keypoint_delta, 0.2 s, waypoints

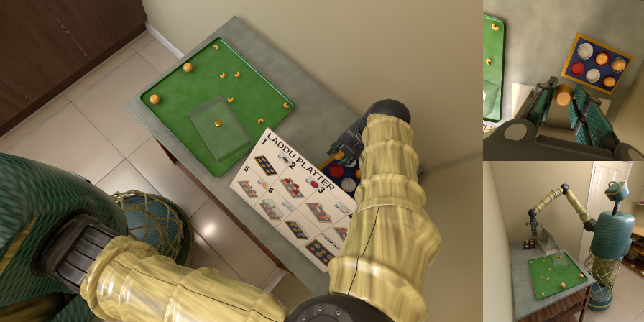R 324 732 244, -1 100 1, 67 1 -75, 32. Base. Camera 930, 4 96 28, 100 -4 0

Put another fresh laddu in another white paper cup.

R545520471506500498495499501 B500500500
